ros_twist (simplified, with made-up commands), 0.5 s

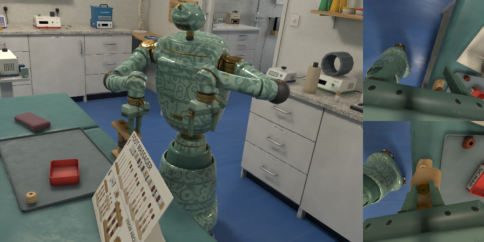R 522 22 873, 1 -1 -100, 99 -15 1, 26. L 468 308 947, 0 0 -100, 92 -39 0, 95. Base. Camera 1546 873 1463, -79 -48 -37, -55 83 8

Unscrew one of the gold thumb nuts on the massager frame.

right_twist: {linear: {x: 0.000, y: -0.002, z: -0.001}, angular: {x: 0.00, y: 0.00, z: -0.28}}
right_gripper: {position: 0.041}
left_twist: {linear: {x: 0.000, y: 0.000, z: 0.000}, angular: {x: 0.00, y: 0.00, z: 0.00}}
left_gripper: {position: 0.095}
cmd_vel: {linear: {x: 0.000, y: 0.000}, angular: {z: 0.000}}
